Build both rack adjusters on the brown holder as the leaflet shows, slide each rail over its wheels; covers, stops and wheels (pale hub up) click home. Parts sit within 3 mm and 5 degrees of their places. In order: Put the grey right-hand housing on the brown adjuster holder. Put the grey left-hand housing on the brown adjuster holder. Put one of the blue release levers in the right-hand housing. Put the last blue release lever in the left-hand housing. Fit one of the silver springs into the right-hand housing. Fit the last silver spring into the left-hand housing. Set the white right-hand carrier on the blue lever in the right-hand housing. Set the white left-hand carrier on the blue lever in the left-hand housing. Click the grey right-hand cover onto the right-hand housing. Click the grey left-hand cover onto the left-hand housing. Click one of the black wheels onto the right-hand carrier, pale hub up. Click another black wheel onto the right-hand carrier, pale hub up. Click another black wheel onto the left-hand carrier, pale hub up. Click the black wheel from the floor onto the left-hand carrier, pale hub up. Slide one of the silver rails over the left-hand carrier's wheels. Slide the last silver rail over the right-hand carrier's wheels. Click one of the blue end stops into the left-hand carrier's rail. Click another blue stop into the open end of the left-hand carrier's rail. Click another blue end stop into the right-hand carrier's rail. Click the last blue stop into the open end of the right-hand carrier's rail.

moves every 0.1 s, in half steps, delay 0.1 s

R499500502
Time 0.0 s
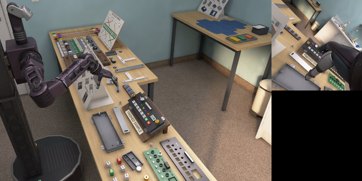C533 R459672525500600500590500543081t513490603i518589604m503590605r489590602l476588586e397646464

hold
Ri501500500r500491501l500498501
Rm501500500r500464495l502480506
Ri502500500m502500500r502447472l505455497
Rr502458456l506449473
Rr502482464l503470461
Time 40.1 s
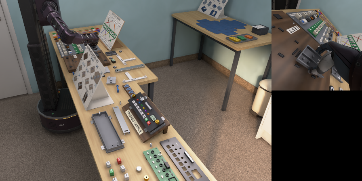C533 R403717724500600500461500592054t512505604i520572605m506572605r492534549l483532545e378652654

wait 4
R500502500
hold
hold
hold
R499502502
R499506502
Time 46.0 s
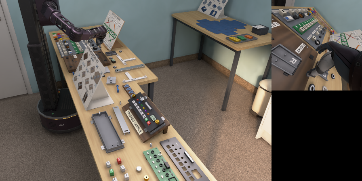C533 R422707742499600500462500592072t512497604i520582605m505581605r491533555l482533550e394653674

R563510563499502498500
R543520544
R522530521
R506532507
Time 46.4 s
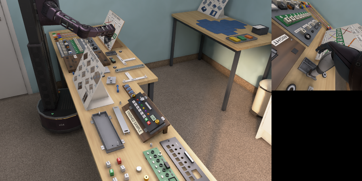C533 R435710753499600499463500593072t512497604i520582605m505581605r491533555l482533550e400655689

R498522501
hold
R499500502
hold
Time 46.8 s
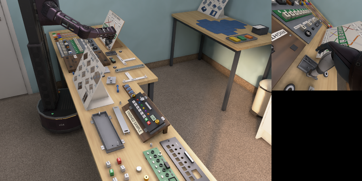C533 R435714753499600500463500593072t512497604i520582605m505581605r491533555l482533550e399656689

hold
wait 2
R497514503
R497532505500502500500
R497546505
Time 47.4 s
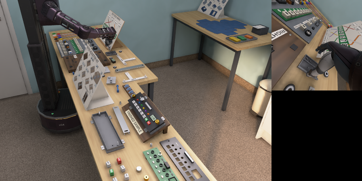C533 R435716754499600500463500593072t512497604i520582605m505581605r491533555l482533550e399657690

R497552503
R496548501
R498538501
R499524502501500498500
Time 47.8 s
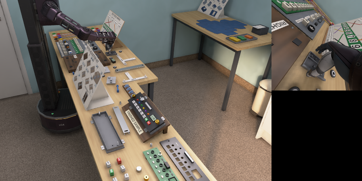C533 R435727754499600500464500593072t512497604i520582605m505581605r491533555l482533550e397662695

R498514501
hold
hold
hold
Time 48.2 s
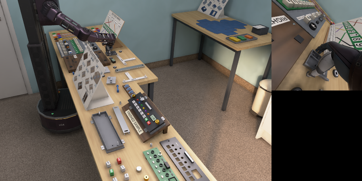C533 R435729754500600500464500593072t512497604i520582605m505581605r491533555l482533550e397663695

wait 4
Rt500506500i499495500m500495500
hold
Rt500505500i500496500m500495500
Rt500505500i500496500m500495500
Rt500505500i500496500m500495500
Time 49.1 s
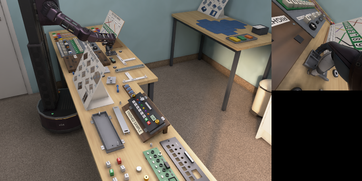C533 R435729754500600500464500593061t513503604i520576605m505576605r491533555l482533550e397663695

Rt500505500i500496500m500499500
Rt500506500i500498500m500498499
Rt501519499i500492500m500491499r500501498l500500499
Rt502530495i499486499m500485497r500500497l501500498
Rt502534493i499483499m500483497
Rt502534492i499482498m500481496r500500498l501500498
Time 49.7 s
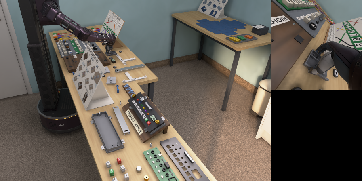C533 R435729754500600500464500593055t513507605i520574605m505574605r492534554l482533549e397663695

Ri499481498r500500498l500500498
Rr500500498
Rt503534492r500500498l500500498
hold
Rr500500498l500501498
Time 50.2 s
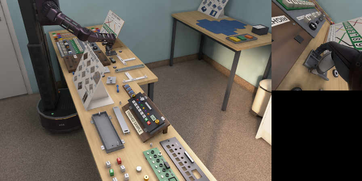C533 R435729754500600500464500593054t512507604i521573605m506574605r492534550l482533545e397663695

hold
Rr500501498l501499501
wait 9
R497478503
R499454502e511476478
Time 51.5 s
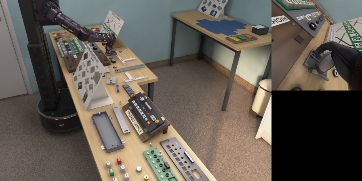C533 R435729754500600500464500593054t513507604i521573605m506574605r492534548l483532545e397663695

R498428501e516464469
R498414501
R498416501
R499428502
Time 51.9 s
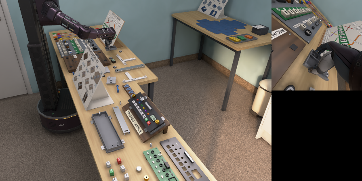C533 R435712754501600500464500593054t513507604i521573605m506574605r492534548l483532545e399655688

R499444502
R499460502
R499478502
hold
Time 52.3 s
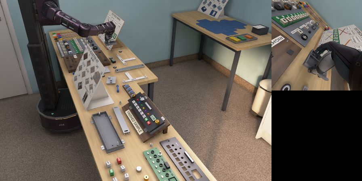C533 R435703754500600500464500593054t513507604i521573605m506574605r492534548l483532545e400651686

hold
R496500501
hold
hold
hold
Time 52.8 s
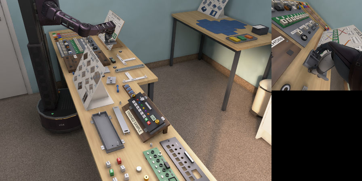C533 R435703754500600500464500593054t513507604i521573605m506574605r492534548l483532545e400651686

R499490502e502486501
R499474502e502472501
R498458501e502458499
R498448501e501452498
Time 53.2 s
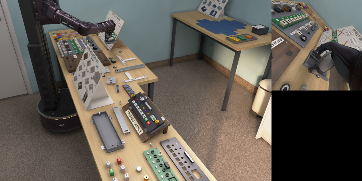C533 R435698754500600500464500593054t513507604i521573605m506574605r492534548l483532545e401646686

R498442501e501450498
R498448501e500454500
R499452502e500454500
R497456503e501456502
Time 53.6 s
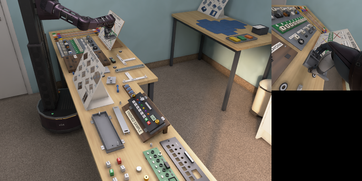C533 R435688754500600500464500593054t513507604i521573605m506574605r492534548l483532545e401639686

R497460503e501456502
R498466501e499460502
R498482501
hold
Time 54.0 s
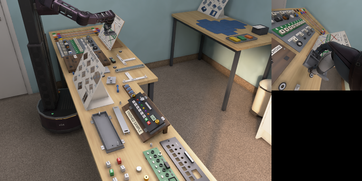C533 R435680754500600500464500593054t513507604i521573605m506574605r492534548l483532545e401629686

hold
hold
hold
hold
B496501503
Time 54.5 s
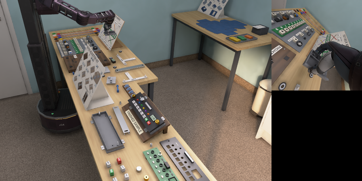C533 R435681754500600500464500593054t513507604i521573605m506574605r492534548l483532545e401629686

B488503510
B478506518
B468509526
B460511533
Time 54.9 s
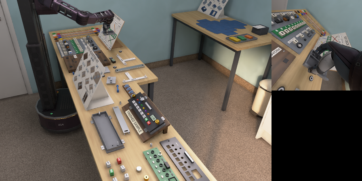C533 R430681758500600501461499592054t513507604i521573605m506574605r492534548l483532545e397629689

B452513540
B444514546
B439515550
B436516553
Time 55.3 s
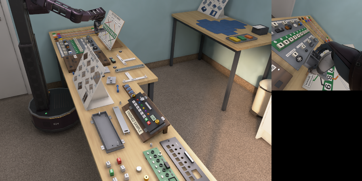C533 R403681776500600500449500586054t513507604i521573605m506574605r492534548l483532545e378629705

B434517554
B433516554
B434516554
B437516552
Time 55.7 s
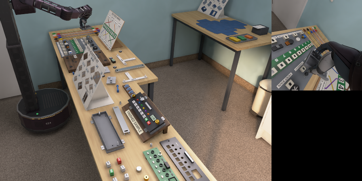C533 R368681793500600500436500577054t513507604i521573605m506574605r492534548l483532545e354629719

B442515548
B448513543
B454512538
B463510530
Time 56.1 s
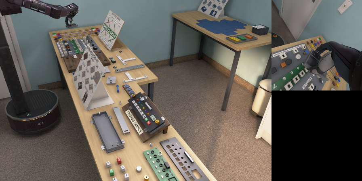C533 R335680802500600500426500567054t513507604i521573605m506574605r492534548l483532545e334629727

B472507523
B482505516
B492503507
hold
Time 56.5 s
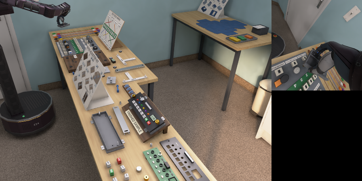C533 R320680805500600501422500562054t513507604i521573605m506574605r492534548l483532545e326629729

hold
hold
hold
hold
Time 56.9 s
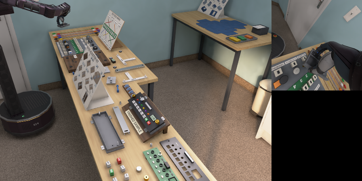C533 R321681805500600500422500562054t513507604i521573605m506574605r492534548l483532545e326629729

R502500491500510500500
R512504482500522500500
R519508470500534500500
R522508461500544500500
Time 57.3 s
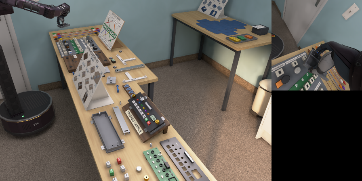C533 R322681804500600500427500568054t513507604i521573605m506574605r492534548l483532545e326629726

R525510456500550500500
R526510453502554499500
R528512453500556500500
R528512453500556500500
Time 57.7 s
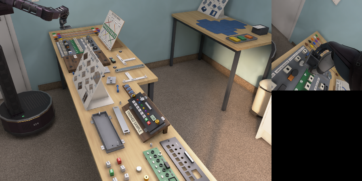C533 R329684793500600501459499591054t513507604i521573605m506574605r492534548l483532545e326629707

R528512453500556500500
R528512453500554500500
R531510454500556500500
R530512452500556500500
